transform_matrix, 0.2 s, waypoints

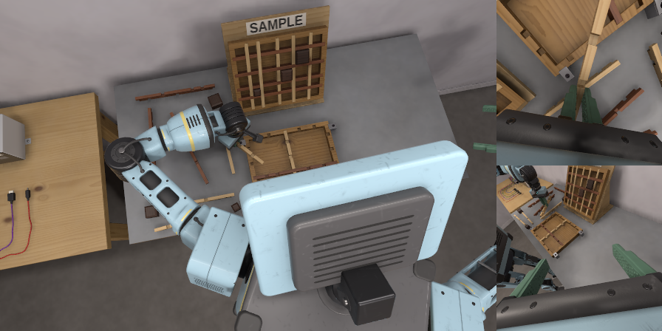R 531 -314 350, 5 82 -58, 100 -9 -3, 110. L 344 348 100, -4 0 -100, -94 34 4, 11. Base. Camera 59 201 1113, 21 7 -98, 32 -95 0
right matrix: 0.077 0.996 0.053 0.531 0.572 -0.088 0.815 -0.314 0.816 -0.032 -0.577 0.350; gripper: 0.110
left matrix: -0.342 -0.939 -0.038 0.344 -0.940 0.342 -0.002 0.348 0.015 0.035 -0.999 0.100; gripper: 0.011
base: 0.000 0.000 0.000

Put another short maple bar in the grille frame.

right matrix: 0.070 0.997 0.044 0.531 0.572 -0.076 0.817 -0.314 0.817 -0.033 -0.575 0.350
left matrix: 0.094 -0.994 -0.046 0.357 -0.995 -0.093 -0.033 0.289 0.029 0.049 -0.998 0.104; gripper: 0.000
